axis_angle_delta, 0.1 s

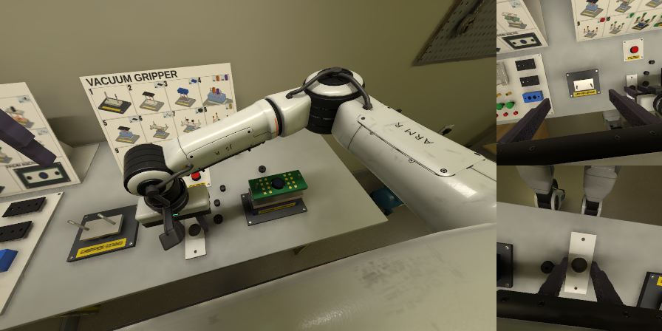R 322 86 833, 0 0 -100, 1 100 0, 49. L 401 331 1083, 0 0 -100, 0 -100 0, 128. Base. Head -14 51. Camera 144 -19 1285, 61 -15 -78, -24 -97 0

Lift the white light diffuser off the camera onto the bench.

right position: 0.0 0.0 0.0; gripper: 6.4
left position: 0.0 0.0 0.0
head: 0.0 -0.2
